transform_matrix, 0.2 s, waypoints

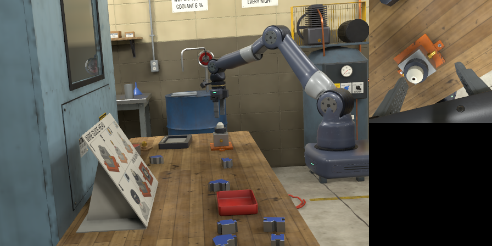R 487 -374 154, 0 0 -100, -35 -94 0, 80. Base. Camera 616 1796 476, 2 -99 -16, -100 -1 -7
matrix: 0.936 -0.353 0.002 0.487 -0.353 -0.936 -0.004 -0.374 0.003 0.003 -1.000 0.154; gripper: 0.080
base: 0.000 0.000 0.000

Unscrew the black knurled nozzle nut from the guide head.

matrix: 0.936 -0.353 0.009 0.487 -0.353 -0.936 -0.002 -0.364 0.009 -0.001 -1.000 0.153; gripper: 0.072
